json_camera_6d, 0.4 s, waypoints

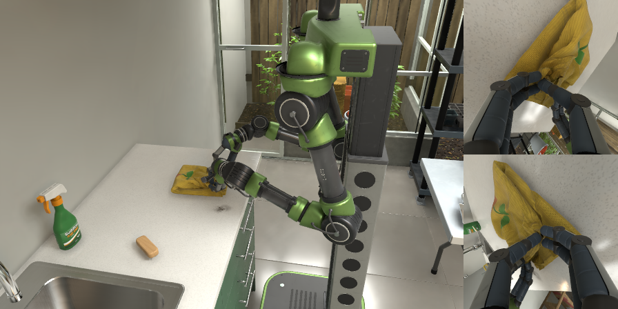R -54 51 1538, -51 85 15, 72 33 61, 0, tips 0 -8 143, 12 8 145, -12 8 145. L -73 109 1436, -31 43 85, -46 -85 26, 0, tips 0 4 142, 12 -7 145, -12 -7 145. Base. Camera 994, -5 -87 -50
{"right": {"position": [-0.054, 0.051, 1.538], "rotation": [-0.469, -0.420, 0.777, 0.721, 0.326, 0.612], "gripper": 0.000, "thumb": [0.000, -0.008, 0.143], "index": [0.012, 0.008, 0.145], "middle": [-0.012, 0.008, 0.145]}, "left": {"position": [-0.073, 0.109, 1.436], "rotation": [-0.830, 0.309, -0.464, -0.463, -0.846, 0.265], "gripper": 0.000, "thumb": [0.000, 0.004, 0.142], "index": [0.012, -0.007, 0.145], "middle": [-0.012, -0.007, 0.145]}, "base": [0.000, 0.000, 0.000]}

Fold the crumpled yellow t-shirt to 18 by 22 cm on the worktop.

{"right": {"position": [-0.054, 0.050, 1.537], "rotation": [-0.469, -0.420, 0.777, 0.721, 0.326, 0.611], "gripper": 0.012, "thumb": [0.000, -0.015, 0.146], "index": [0.012, 0.014, 0.147], "middle": [-0.012, 0.014, 0.147]}, "left": {"position": [-0.074, 0.107, 1.436], "rotation": [-0.830, 0.309, -0.464, -0.463, -0.846, 0.265], "gripper": 0.014, "thumb": [0.000, 0.016, 0.146], "index": [0.012, -0.014, 0.147], "middle": [-0.012, -0.014, 0.147]}, "base": [0.000, 0.000, 0.000]}
